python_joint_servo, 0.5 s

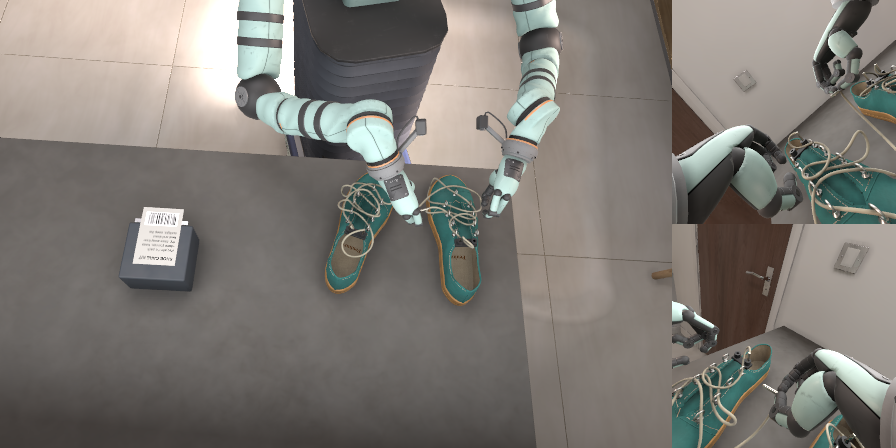R joints 45 22 -21 100 55 -94 82, 577 -65 128, 6 44 -89, 100 -7 4, 0, tips 14 32 91, 16 43 93, 5 38 53. L joints 37 23 -21 99 47 -61 32, 591 70 105, 32 -34 -89, -82 36 -43, 7, tips 14 -25 91, 15 -54 92, 5 -36 62. Torso joints 249. Base. Camera 917 -356 1014, -36 14 -92, 23 97 6
right.servo_j([0.790, 0.377, -0.373, 1.753, 0.961, -1.641, 1.430])
right.gripper.move(0.000)
right.move_thumb(0.014, 0.032, 0.091)
right.move_index(0.016, 0.043, 0.093)
right.move_middle(0.005, 0.038, 0.053)
left.servo_j([0.648, 0.410, -0.374, 1.736, 0.822, -1.062, 0.561])
left.gripper.move(0.007)
left.move_thumb(0.014, -0.025, 0.091)
left.move_index(0.015, -0.054, 0.092)
left.move_middle(0.005, -0.036, 0.062)
torso.move(0.249)
base.move(0.000, 0.000, 0.000)

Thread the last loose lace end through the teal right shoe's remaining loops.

right.servo_j([0.749, 0.220, -0.487, 1.631, 0.557, -1.474, 1.575])
right.gripper.move(0.001)
right.move_thumb(0.015, 0.037, 0.088)
right.move_index(0.017, 0.037, 0.089)
left.servo_j([0.535, 0.221, -0.403, 1.755, 0.344, -0.843, 0.600])
left.gripper.move(0.008)
left.move_thumb(0.015, -0.025, 0.091)
left.move_index(0.014, -0.053, 0.092)
